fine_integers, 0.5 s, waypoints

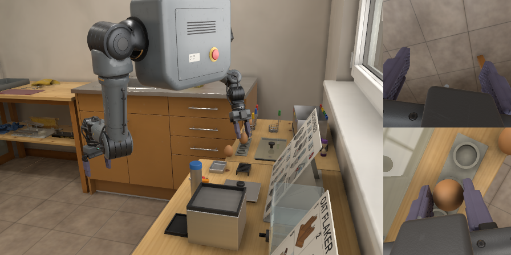R 57 -456 69, -36 21 -91, 49 87 0, 41. L 450 111 -13, 0 0 -100, 0 -100 0, 94. Base. Camera -783 802 613, 65 -69 -31, -74 -68 -4
5715,-45621,6906,-6855,-26328,-1523,4141,44966,11103,-1268,-31415,0,0,9400,0,0,0

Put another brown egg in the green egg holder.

5989,-53607,9001,-2215,-27003,-443,3679,44986,11075,-1256,-31416,0,1,9400,-4,2,3
